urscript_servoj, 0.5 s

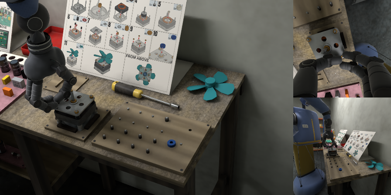R joints 119 18 -116 127 -61 13 -23, 559 1 62, -1 0 -100, -79 -61 1, 0, tips 0 -12 158, 15 10 160, -15 4 157. Torso joints 574. Camera 787 -917 766, 2 79 -62, 99 -9 -7
servoj([2.0787, 0.3219, -2.0301, 2.2115, -1.0656, 0.2284, -0.3947])
rq_move(255)
set_thumb([0.000, -0.012, 0.158])
set_index([0.015, 0.010, 0.160])
set_middle([-0.015, 0.004, 0.157])
set_torso([0.574])

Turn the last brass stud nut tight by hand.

servoj([2.1068, 0.3085, -2.0618, 2.2226, -1.0292, 0.2328, -0.8975])
rq_move(239)
set_thumb([0.000, -0.016, 0.159])
set_index([0.015, 0.016, 0.160])
set_middle([-0.015, 0.015, 0.160])
